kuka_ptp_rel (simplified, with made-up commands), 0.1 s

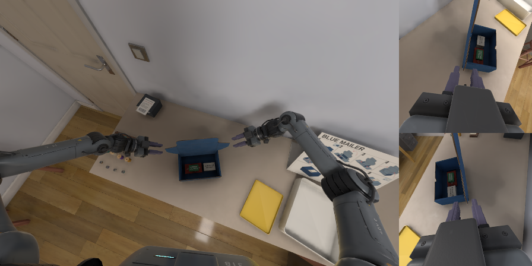R joints 46 36 -61 61 -72 18 1, 475 -167 1077, -16 71 -68, 98 19 -3, 30. L joints 69 63 -120 97 -12 22 44, 400 235 1078, 12 -72 -68, -98 -19 3, 29. Torso joints 733. Base. Head 5 69. Camera 216 5 1840, 36 3 -93, 9 -100 0

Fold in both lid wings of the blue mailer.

R: PTP_REL {A1 -0.24, A2 -0.49, A3 -0.15, A4 -0.31, A5 0.44, A6 -0.22, A7 -0.04}
L: PTP_REL {A1 -0.55, A2 -0.75, A3 0.18, A4 -0.42, A5 0.40, A6 -0.32, A7 0.20}
